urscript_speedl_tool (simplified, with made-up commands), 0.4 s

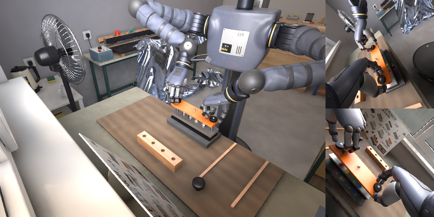R 64 461 744, -1 100 0, -52 0 -86, 33, tips 14 23 124, 24 71 125, 6 71 125, -10 39 63, -22 39 58. L 193 462 606, 0 100 0, 73 0 -68, 33, tips 16 -22 124, 24 -71 125, 7 -71 126, -10 -39 63, -22 -40 57. Base. Camera 596, -1 57 82, 100 1 0

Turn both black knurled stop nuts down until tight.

right: speedl(in_tool([0.001, 0.002, 0.000, 0.01, 0.02, -0.02]), a=5)
right: rq_move(178)
right: set_thumb([0.002, 0.011, 0.000])
right: set_index([0.000, -0.010, 0.000])
right: set_middle([0.000, -0.013, 0.000])
right: set_ring([0.000, 0.002, 0.006])
right: set_little([0.000, 0.000, 0.000])
left: speedl(in_tool([0.000, -0.001, -0.001, -0.01, 0.00, -0.02]), a=5)
left: rq_move(182)
left: set_thumb([-0.002, -0.013, 0.000])
left: set_index([0.000, 0.017, 0.000])
left: set_middle([0.000, 0.015, 0.000])
left: set_ring([0.000, -0.002, 0.005])
left: set_little([0.002, 0.003, 0.005])
set_base([0.000, 0.000, 0.000])
